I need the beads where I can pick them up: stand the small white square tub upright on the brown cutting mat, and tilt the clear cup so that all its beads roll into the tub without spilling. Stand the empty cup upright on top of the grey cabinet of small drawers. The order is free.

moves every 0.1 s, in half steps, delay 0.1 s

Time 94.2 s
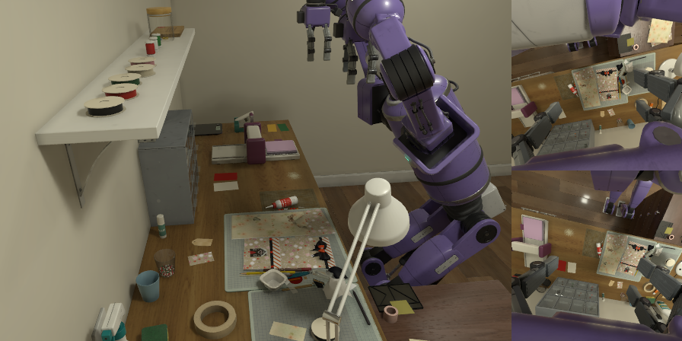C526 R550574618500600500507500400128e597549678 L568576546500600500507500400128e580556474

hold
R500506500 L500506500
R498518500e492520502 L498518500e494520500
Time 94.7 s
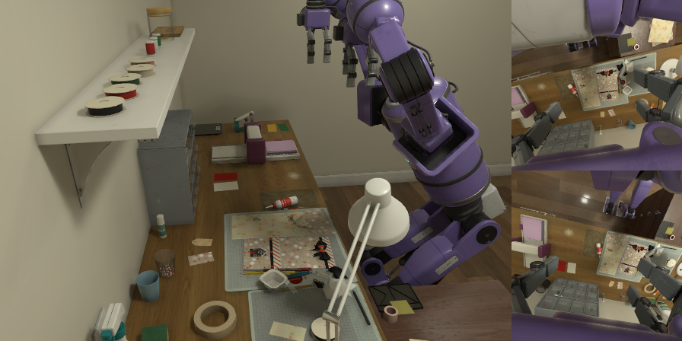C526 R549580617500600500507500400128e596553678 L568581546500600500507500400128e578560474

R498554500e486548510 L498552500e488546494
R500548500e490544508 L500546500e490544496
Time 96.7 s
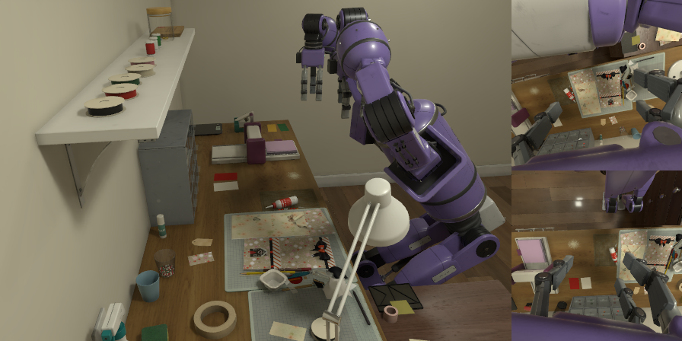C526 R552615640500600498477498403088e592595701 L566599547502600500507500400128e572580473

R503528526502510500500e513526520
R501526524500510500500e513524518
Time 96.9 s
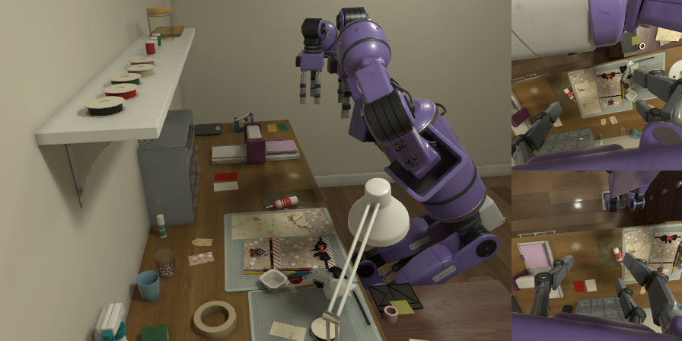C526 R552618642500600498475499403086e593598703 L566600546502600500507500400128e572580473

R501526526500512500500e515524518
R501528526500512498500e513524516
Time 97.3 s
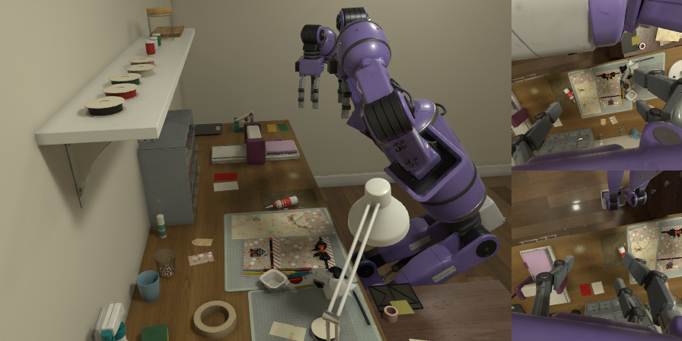C526 R552625647501600498466498406086e596604707 L566599546502600500507500400128e572580473

R501530518502510500500e542498507
R503530518500510500500e558486500
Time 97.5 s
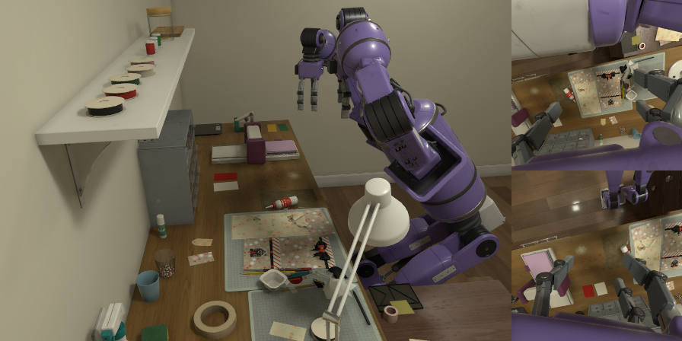C526 R552627649500600498463498407086e600604708 L566600546502600500507500400128e572580473

R503530518500510500500e562478496
R499546518500516500500e566476492
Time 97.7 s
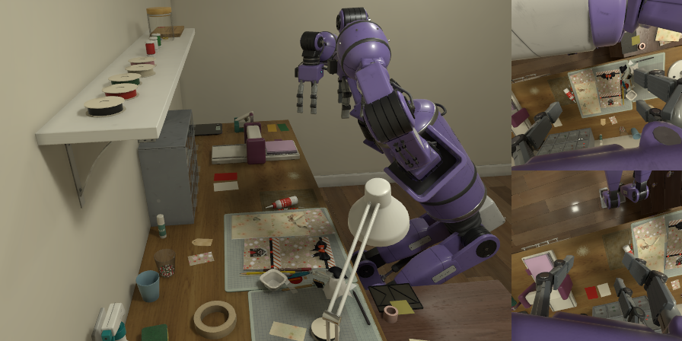C526 R552632651501600498458498409086e607602707 L566599546502600500507500400128e572580473

R494572514498524500500e564478488
R490588502498530500500
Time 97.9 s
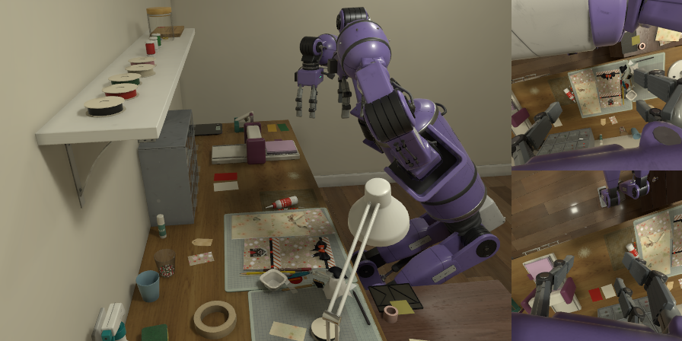C526 R552641653501600497448498414086e614599706 L566600546502600500507500400128e572580473

R485590482500532500500
R481584459500530500500
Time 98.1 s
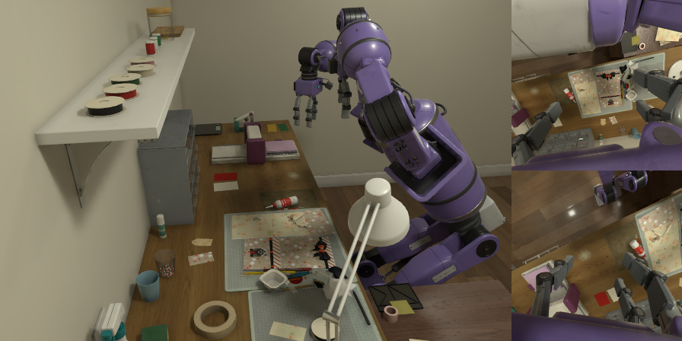C526 R550651650501600497438498421086e615598706 L566599546502600500507500400128e572580473

R478576437498530500500
R477564423498530500500e388550516
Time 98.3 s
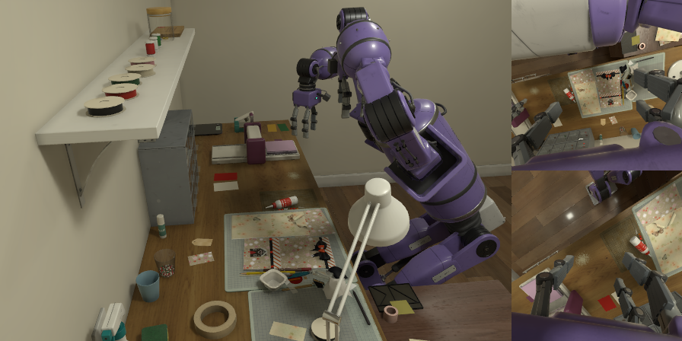C526 R548659642501600497429499429086e607600706 L566599546502600500507500400128e572580473

R475554417498530500500e352592515
R473546411498530502500e334614500
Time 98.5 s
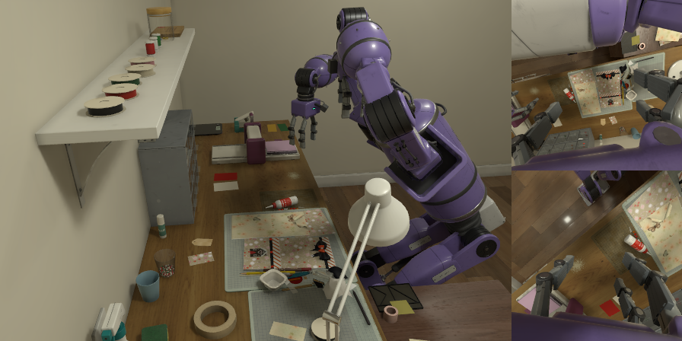C526 R545665633500600496422498438086e590610708 L566600546502600500507500400128e572580473

R473540407498532500500e333610472
R475534401498532500500e344588443
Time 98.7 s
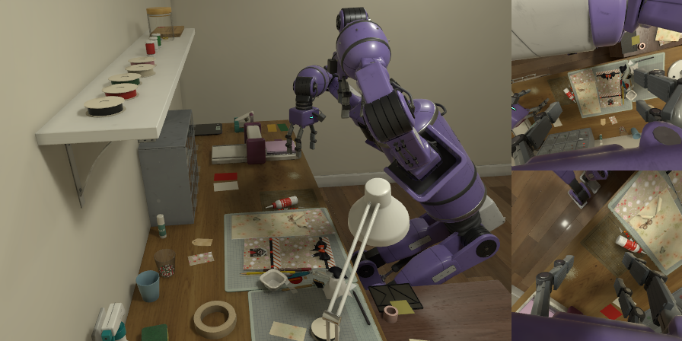C526 R542668625500600496416498445086e571623705 L566599547502600500507500400128e572580474

R475532399498532500500e364572431
R475528399498530500500e381554420
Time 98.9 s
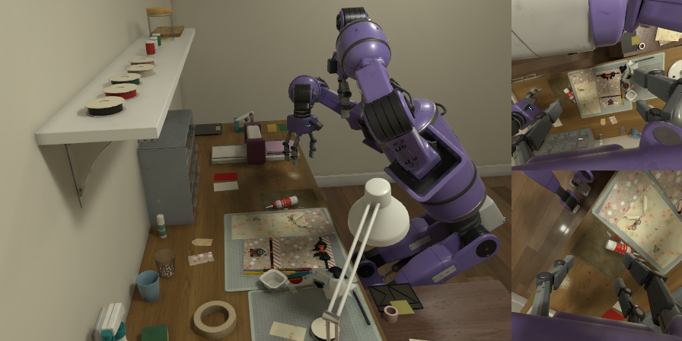C526 R539672611499600496409498459086e555631697 L566599546502600500507500400128e572579473

R475526399498530500500
R475524399498532500500
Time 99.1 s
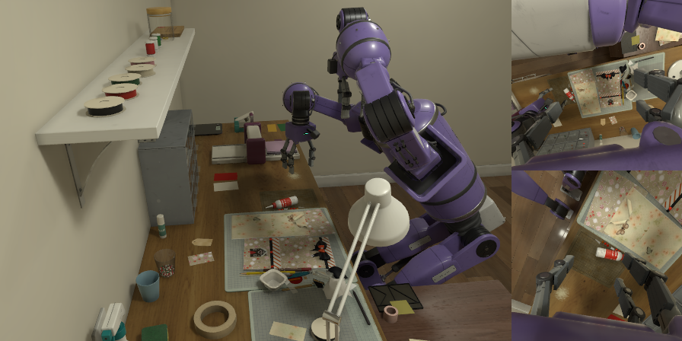C526 R536675600499600496405498469086e543636686 L566600546502600500507500400128e572580474

R475522399496532500500
R475520399496530500500e441498414
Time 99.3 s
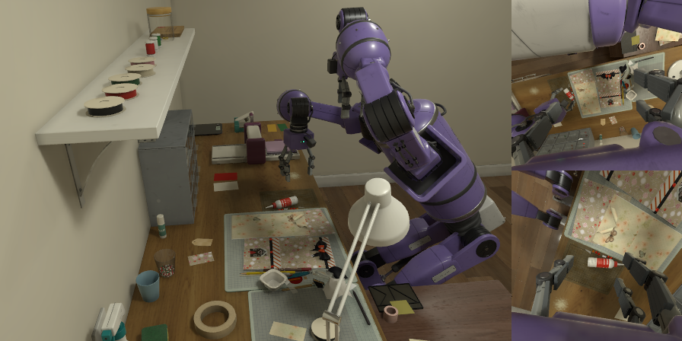C526 R533678589499600495402498481086e534639675 L566599546502600500507500400128e572580474

R475520399496530500500e449490410
R475518399496532500500e455500407
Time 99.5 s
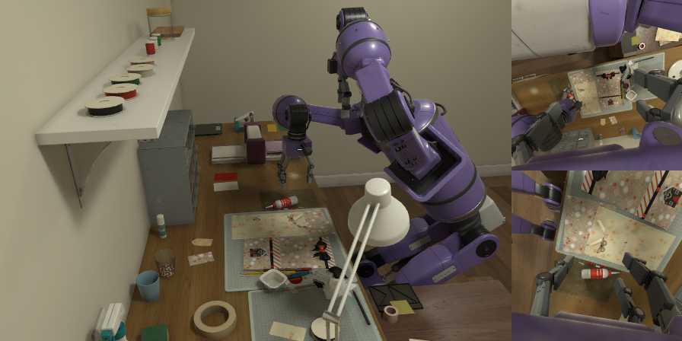C526 R531679580498600495401498490086e528638665 L566599546502600500507500400128e572580474

R475516399496532500500
R473514399496532500500
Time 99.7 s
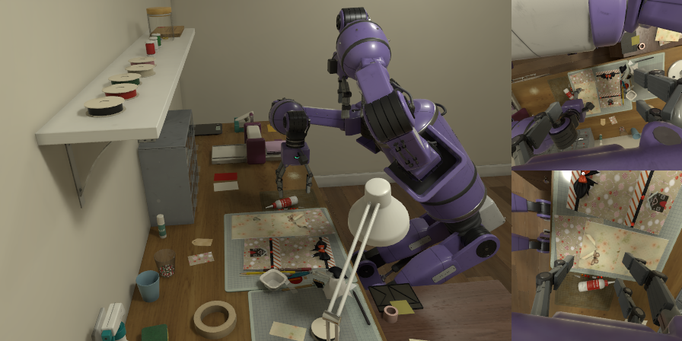C526 R528681569498600495400498502086e523638654 L566599546502600500507500400128e572580474

R472514397496532500500
R472514397496532500500
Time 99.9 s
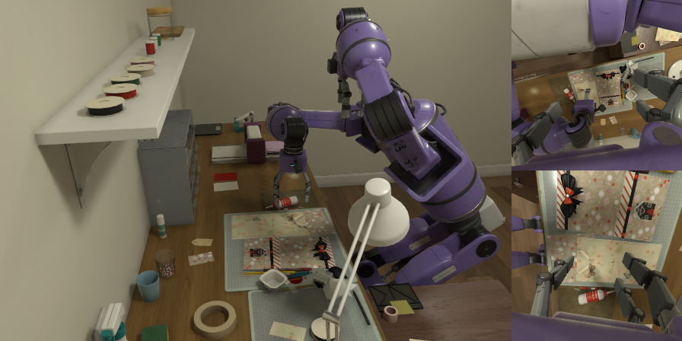C526 R525683554497600495402498517086e520639643 L566600546502600500507500400128e572580474

R473512399498532500500
R473512399498532500500
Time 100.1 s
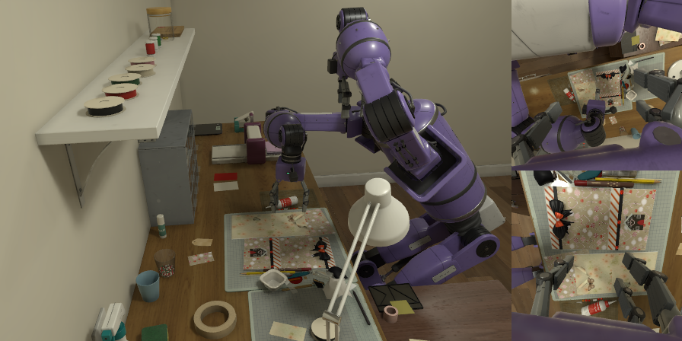C526 R523684546497600495404499526086e519640631 L566600546502600500507500400128e572580474

R472512397496532502500
R471512397496532502500
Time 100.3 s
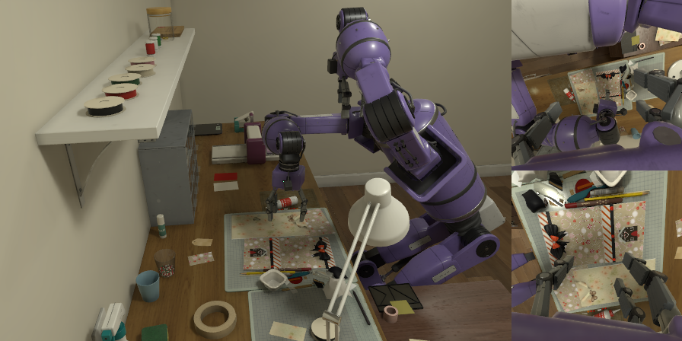C526 R519686532496600495409498541086e518640620 L566600546502600500507500400128e572580474

R471508397496530500500
R471508399496532500500
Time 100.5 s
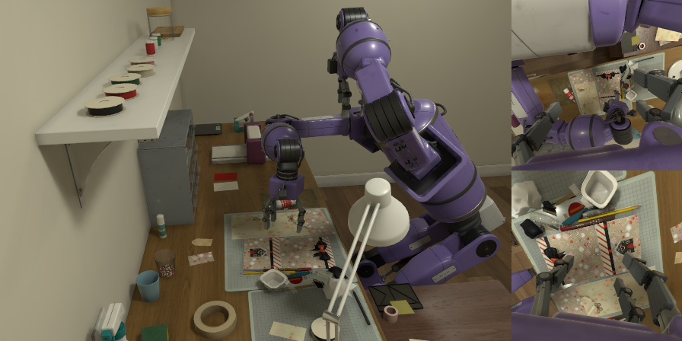C526 R517687523496600495412499548086e520640609 L566599546502600500507500400128e572580474

R471508399496532500500
R473508401496530500500
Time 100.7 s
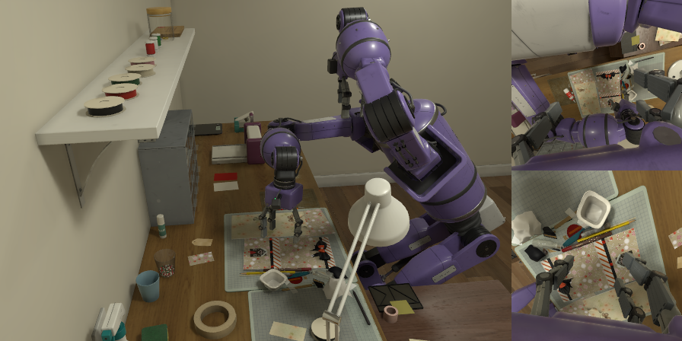C526 R514687512496600496419499559086e522639597 L566600546502600500507500400128e572580474

R475508409496528500500
R477506425496524502500
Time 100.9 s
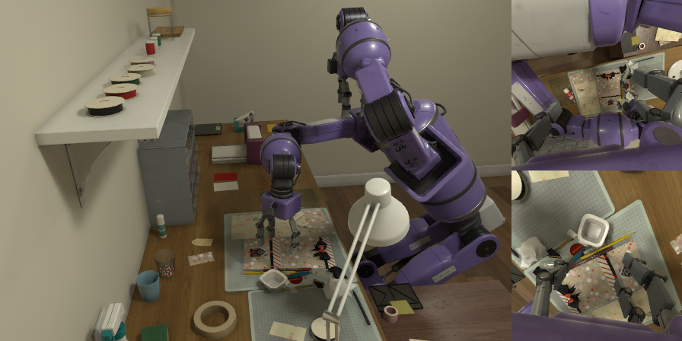C526 R511689499495600496427499569086e526638587 L566600546502600500507500400128e572580474

R480504445496518502500
R487502464496512500500
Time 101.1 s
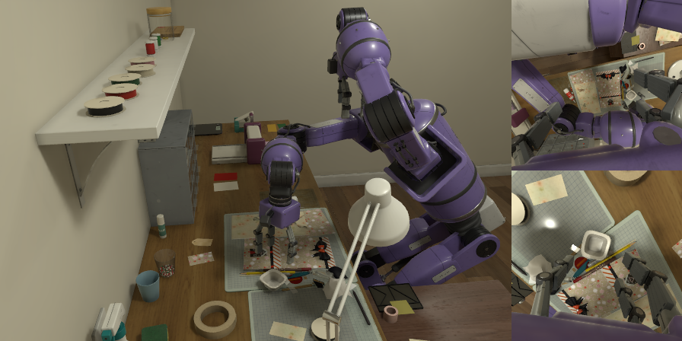C526 R510689494494600496431499573086e530637579 L566600546502600500507500400128e572580474

R491502484496506500500
hold
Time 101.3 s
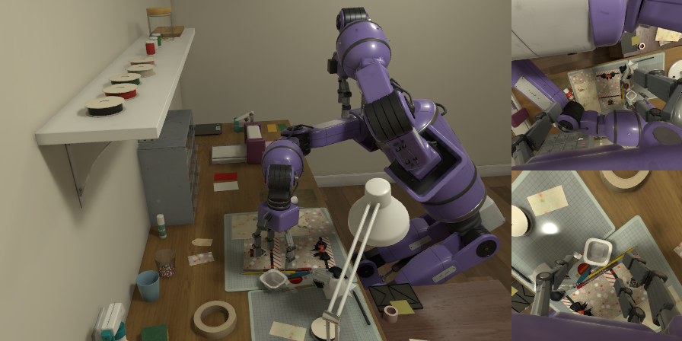C526 R509689492494600495433500574086e531637577 L566600546502600500507500400128e572580473

hold
hold
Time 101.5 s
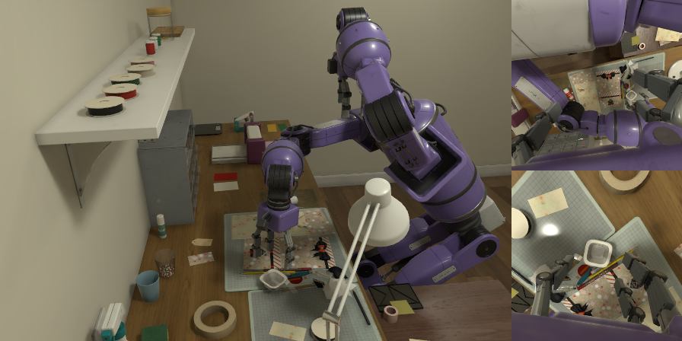C526 R509689493494600494433500574086e531637578 L566600546502600500507500400128e572580473

hold
R498516498
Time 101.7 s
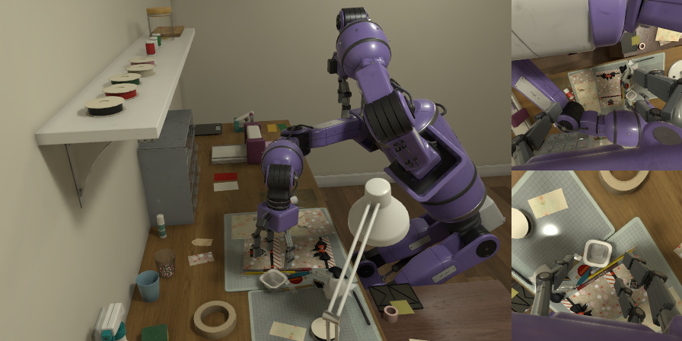C526 R509689492494600494433500574086e531637578 L566600546502600500507500400128e572580473

R494534496
R494550496500498500500
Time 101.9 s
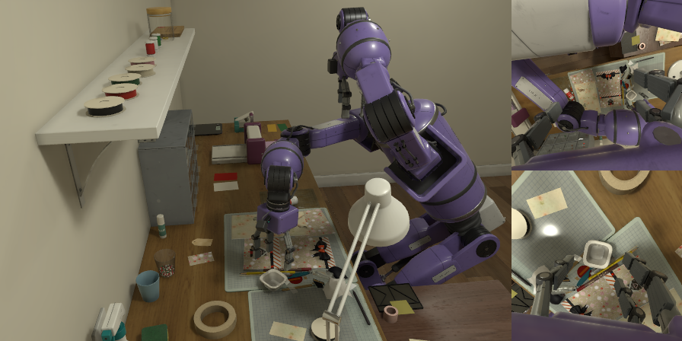C526 R509693492494600494433500574086e531639577 L566600546502600500507500400128e572580473

R494556496
R496556496
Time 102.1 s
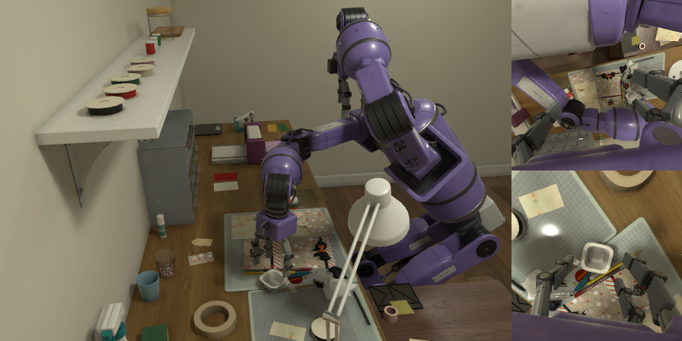C526 R508701492494600494432500573086e531642577 L566600546502600500507500400128e572580473

R498550496498500502500
R498536498
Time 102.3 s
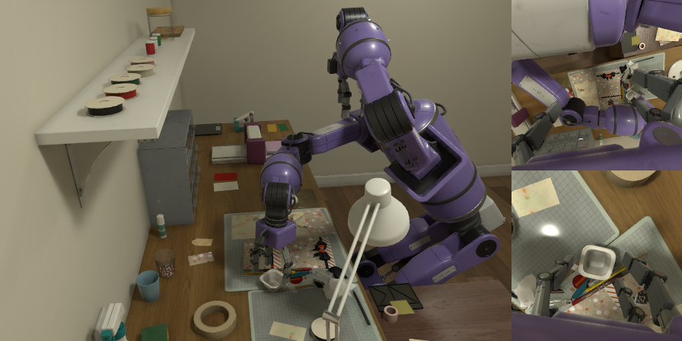C526 R508705491494600494432500573086e532645577 L566600546502600500507500400128e572580473

R498522500
R500510500
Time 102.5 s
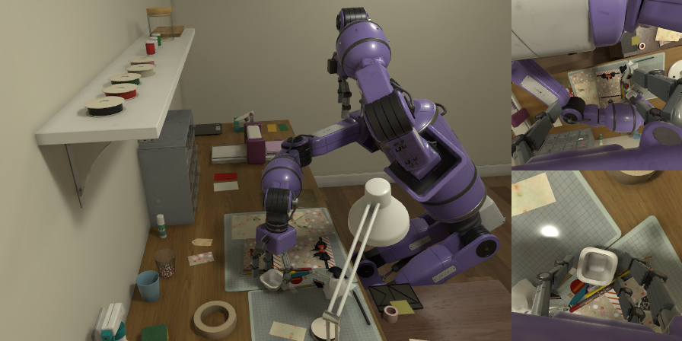C526 R507708491493600494432500573086e532647577 L566600546502600500507500400128e572580473

hold
hold
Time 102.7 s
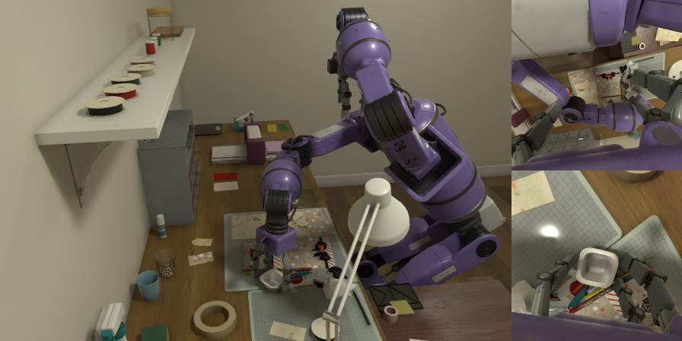C526 R507708491493600494432500573086e532647577 L566600546502600500507500400128e572580473

R500500500500500500479
R500500500
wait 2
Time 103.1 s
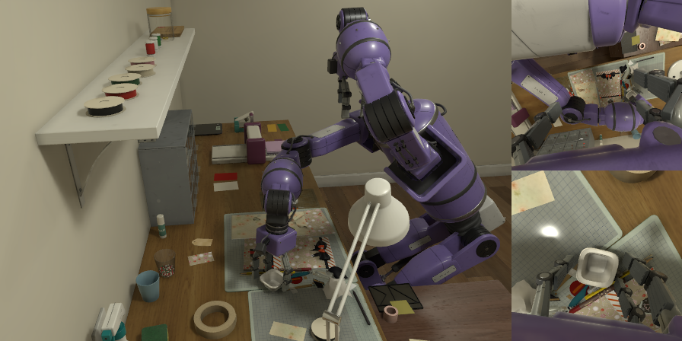C526 R507708491493600494432500573085e532647577 L566600546502600500507500400128e572580473

hold
hold
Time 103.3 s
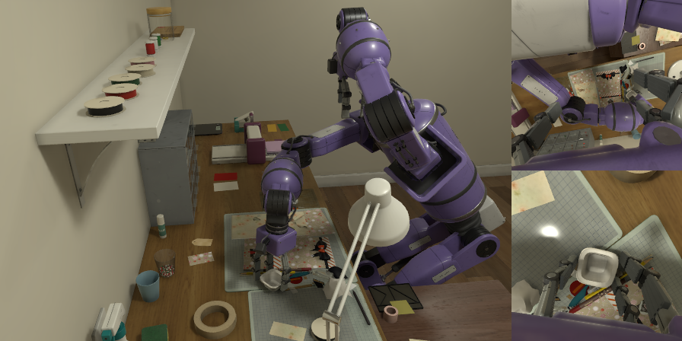C526 R507708491493600494432500573068e532647577 L566600546502600500507500400128e572580473

R500500500
R500492502
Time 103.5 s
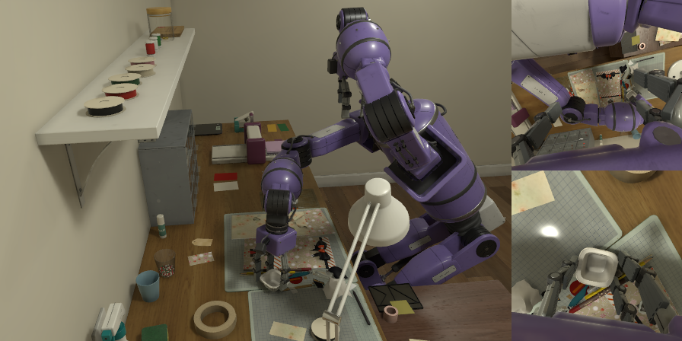C526 R507708491493600494432500573068e532647577 L566600546502600500507500400128e572580473

R500482502
R500470506
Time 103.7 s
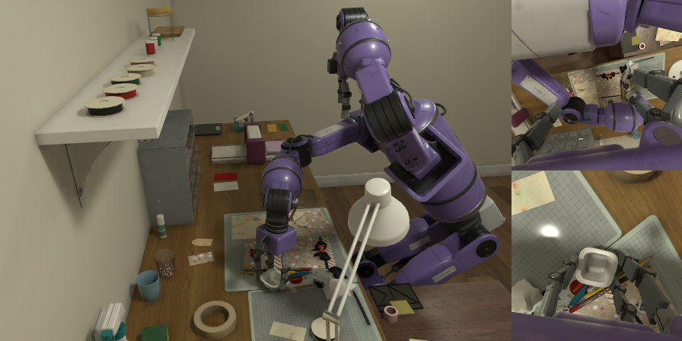C526 R507705492493600494432500573068e532646577 L566600546502600500507500400128e572580473

R502462512
R503460518
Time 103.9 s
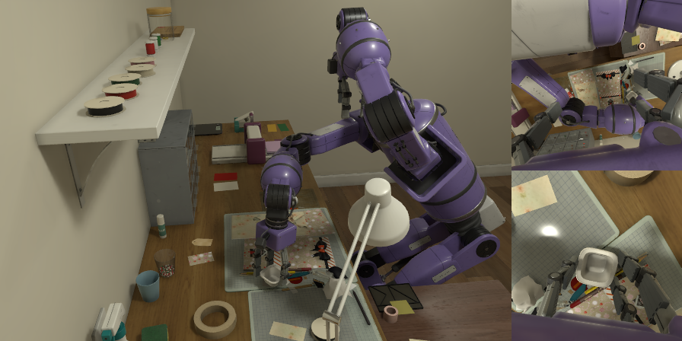C526 R508701493493600494432500573068e530644579 L566600546502600500507500400128e572580473

R501460522
R501466522
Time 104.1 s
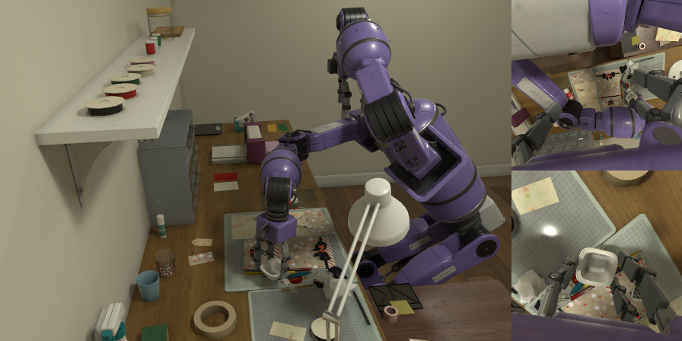C526 R508697495493600494432500573068e529642582 L566600546502600500507500400128e572580473

R501476518
R502488510
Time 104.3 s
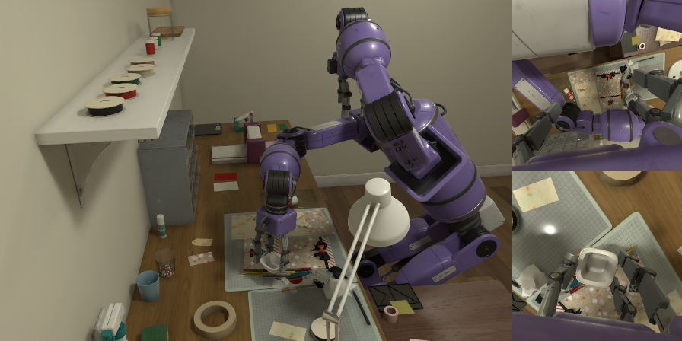C526 R508694498493600493432500573068e528641584 L566600546502600500507500400128e572580473

hold
hold
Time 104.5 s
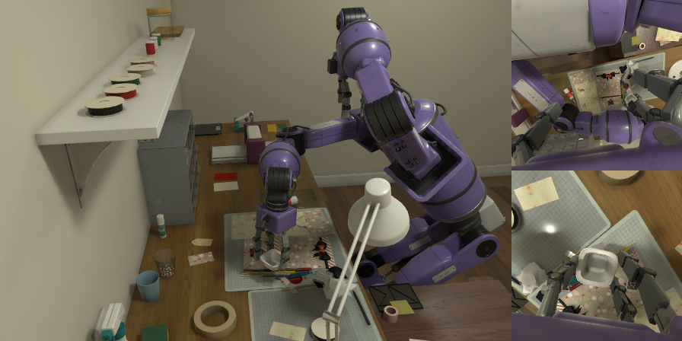C526 R508694498493600494432500573068e527640584 L566600546502600500507500400128e572580473

hold
R503498518
R503494540500502500500
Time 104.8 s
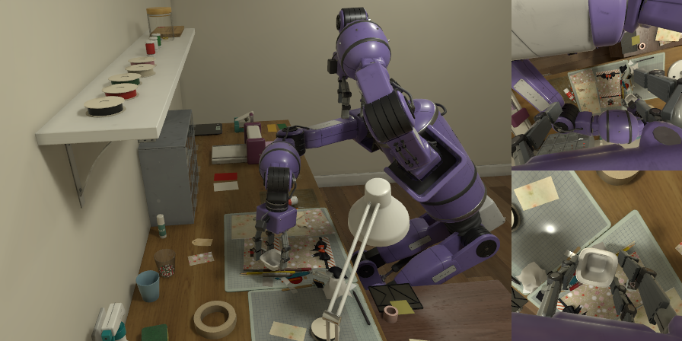C526 R508694500493600494432500573068e527640586 L566600546502600500507500400128e572580473

R504492560500506500500
R507490576500506498500
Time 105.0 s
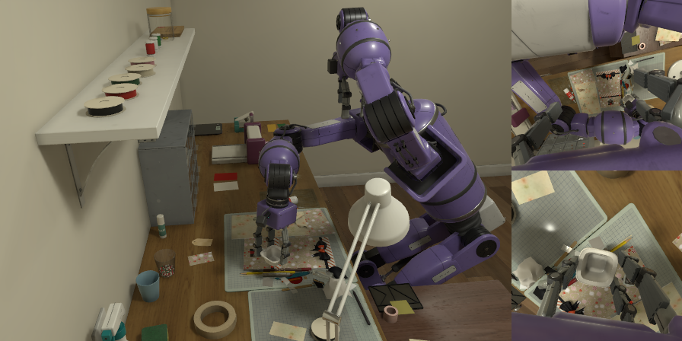C526 R509693508493600494434500575068e524641592 L566600546502600500507500400128e572580473

R509490590502506498500
R509490598502508498500
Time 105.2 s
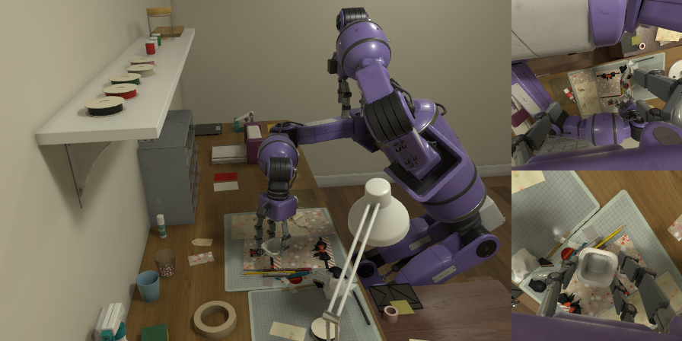C526 R510692515493600494435500576068e521641602 L566600546502600500507500400128e572580473

R509490602500508498500
R510492604502508498500
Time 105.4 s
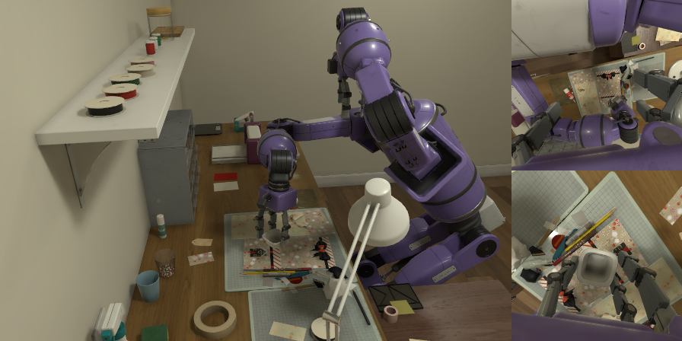C526 R511690526493600494438500578068e519641614 L566600546502600500507500400128e572580473

R512492604502508498500
R509492602502508498500
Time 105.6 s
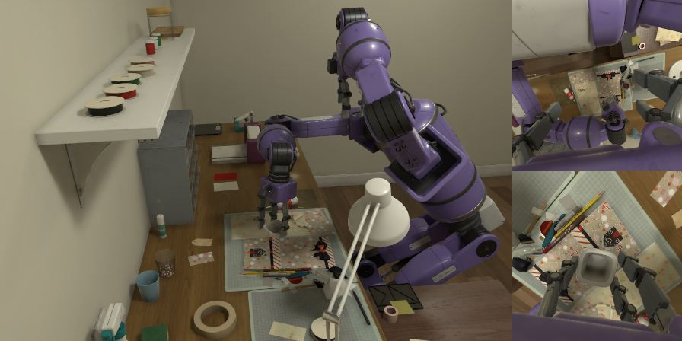C526 R512689540493600494441500580068e518642625 L566600546502600500507500400128e572580473

R510494604502508498500
R510496604502508498500
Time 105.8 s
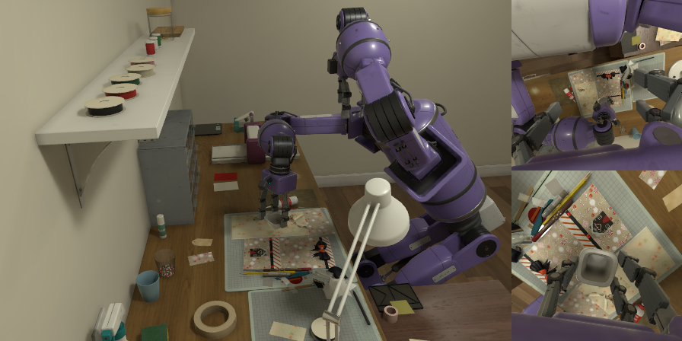C526 R513689549493600494443500582068e519642636 L566600546502600500507500400128e572580473

R510496604502508498500
R510498604502508498500
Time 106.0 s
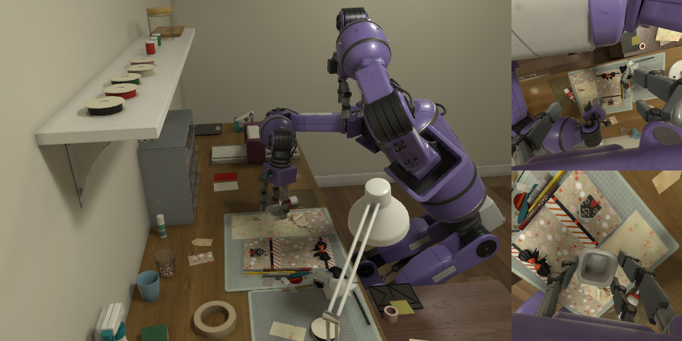C526 R514688561493600495445500584068e521642647 L566600546502600500507500400128e572580473

R510498604502508500500
R510500604502508500500
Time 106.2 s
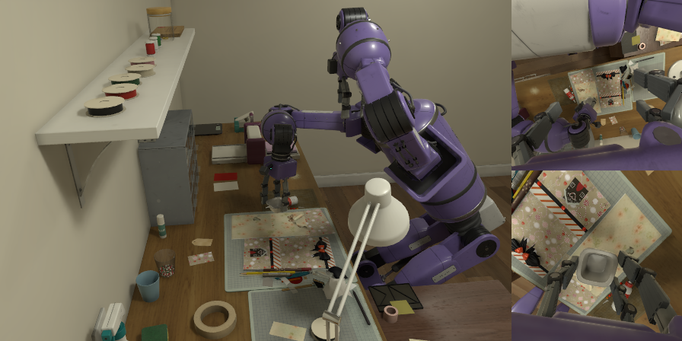C526 R515688572492600495448500585068e525642658 L566600546502600500507500400128e572580473

R512500604502508498500
R510504604502508498500
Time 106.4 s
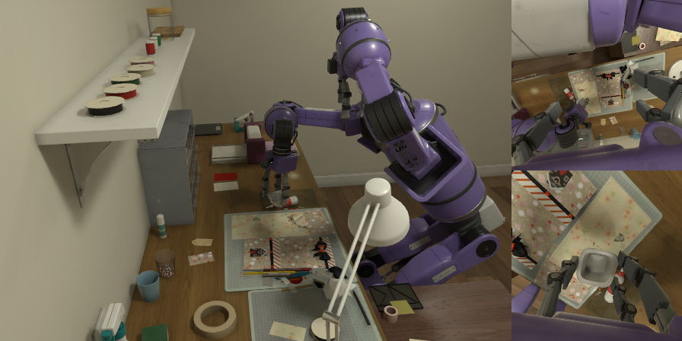C526 R517688586492600496451500587068e530641669 L566600546502600500507500400128e572580473

R510506604500508498500e565478596
R509508602500508498500
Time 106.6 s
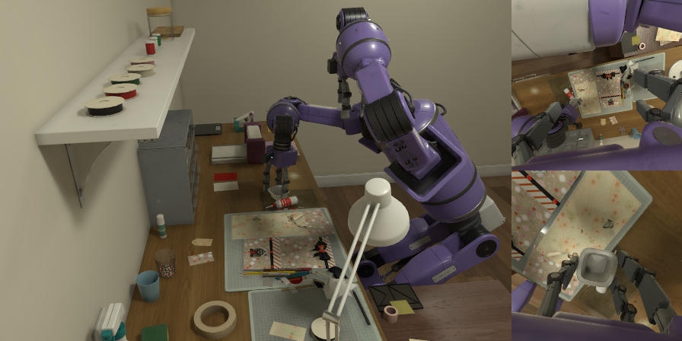C526 R518689598492600496454500589068e537639680 L566600546502600500507500400128e572580473

R509514600502508500500
R509524598502508500500
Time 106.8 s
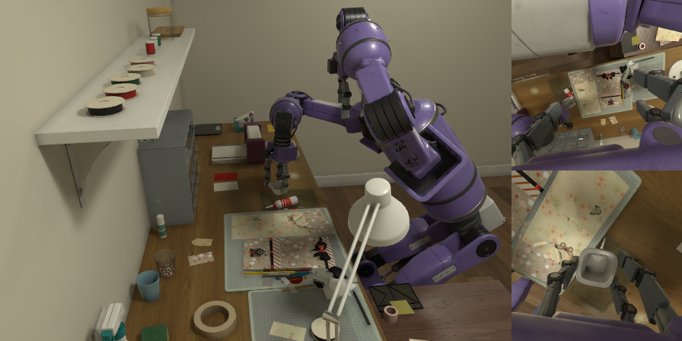C526 R519691609492600496456500590068e546637689 L566600546502600500507500400128e572580473

R509534588502508500500
R509542576502506498500
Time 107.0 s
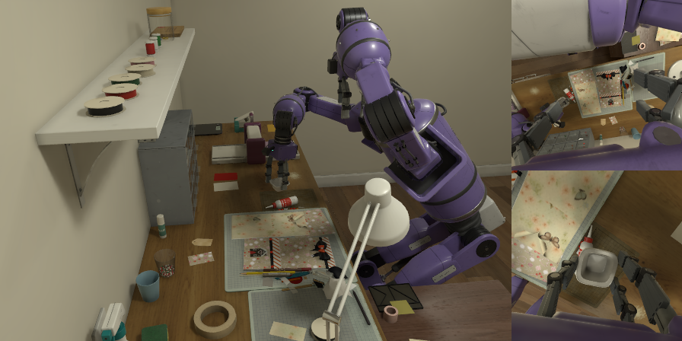C526 R520695618492600497459500591068e555635697 L566600546502600500507500400128e572580473

R506550558500504498500
R503552540500504500500
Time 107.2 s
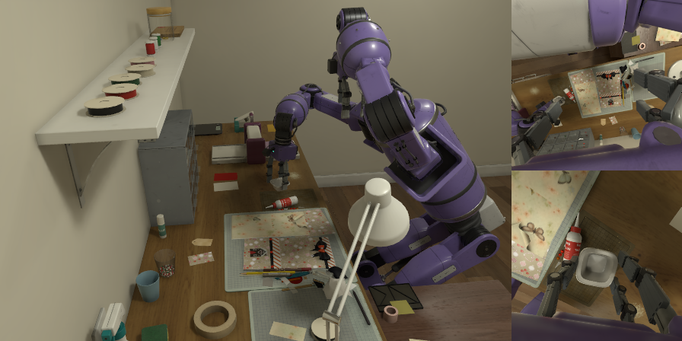C526 R520701624493600496460500592068e561634701 L566600546502600500507500400128e572580473

R503546524
R500536510
